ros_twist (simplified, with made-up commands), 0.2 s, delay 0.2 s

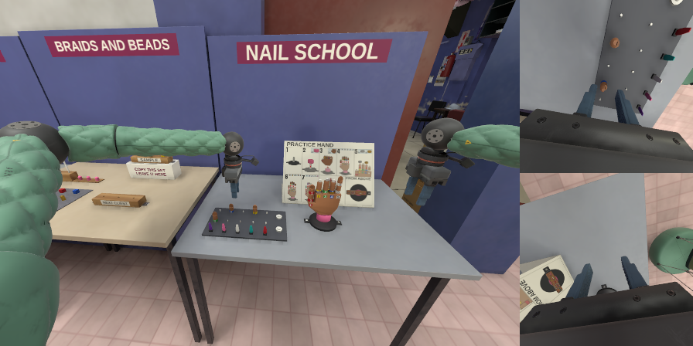R 811 -264 182, 0 0 -100, -97 -25 0, 53. L 726 362 111, 0 -1 -100, -96 -27 0, 34. Camera 143 33 521, 84 32 -44, 35 -94 0

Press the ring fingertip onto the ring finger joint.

right_twist: {linear: {x: 0.000, y: 0.001, z: 0.000}, angular: {x: 0.00, y: 0.00, z: 0.00}}
right_gripper: {position: 0.053}
left_twist: {linear: {x: -0.003, y: 0.014, z: -0.041}, angular: {x: -0.01, y: 0.00, z: 0.00}}
left_gripper: {position: 0.034}
